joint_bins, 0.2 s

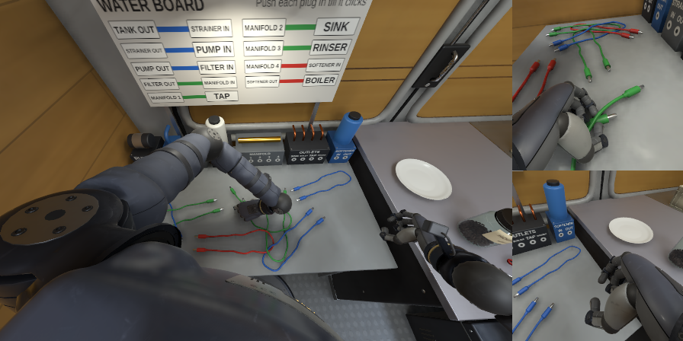R joints 25 82 -56 139 18 -49 110, 420 -240 204, 18 47 -86, 93 -36 0, 14, tips 17 26 107, 17 67 107, 6 44 74, -10 40 66, -22 39 60. L joints 66 16 -124 89 70 -98 -128, 383 209 2, 35 35 -87, 70 -71 0, 3, tips 18 -33 106, 18 -59 107, 7 -43 71, -10 -40 63, -21 -39 57. Torso joints 800. Base. Head 25 54. Camera 116 30 701, 53 25 -81, 42 -91 0

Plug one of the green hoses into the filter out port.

128 128 128 128 128 128 128 37 128 128 128 128 128 128 128 128 128 128 128 128 128 128 128 128 128 128 128 128 128 128 0 128 127 128 128 129 128 128 128 126 128 128 126 128 127 127 128 128 128 128 128 128
